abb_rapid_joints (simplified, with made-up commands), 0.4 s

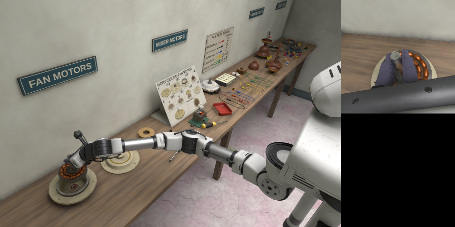R joints 9 79 -77 72 -144 59 50, 973 337 184, 77 27 -57, 33 -94 0, 14. Torso joints 645. Base. Camera 235 627 919, 49 -66 -57, -78 -62 5
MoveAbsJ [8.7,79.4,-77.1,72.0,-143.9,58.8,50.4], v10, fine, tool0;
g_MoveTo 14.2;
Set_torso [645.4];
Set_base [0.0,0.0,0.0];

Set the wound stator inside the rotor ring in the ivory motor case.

MoveAbsJ [7.2,78.8,-77.4,71.0,-144.6,58.0,50.5], v50, fine, tool0;
g_MoveTo 0.2;
